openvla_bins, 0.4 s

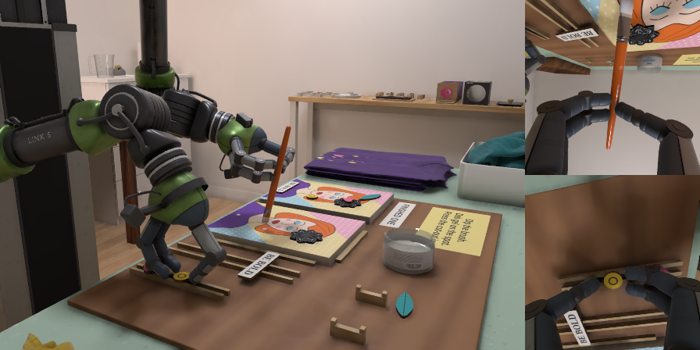R -112 145 646, 0 97 25, -83 -14 54, 31, tips 0 -25 129, 12 23 131, -12 23 131. L 25 -4 747, 55 53 -65, 81 -15 57, 4, tips 0 11 129, 12 -10 130, -12 -9 130. Base. Camera 1101, 0 -97 -25

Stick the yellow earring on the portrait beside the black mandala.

128 128 128 128 128 128 63 128 128 128 128 128 128 128 128 128 128 123 127 128 128 128 0 128 128 128 128 128 128 128 128 128 128 128 128
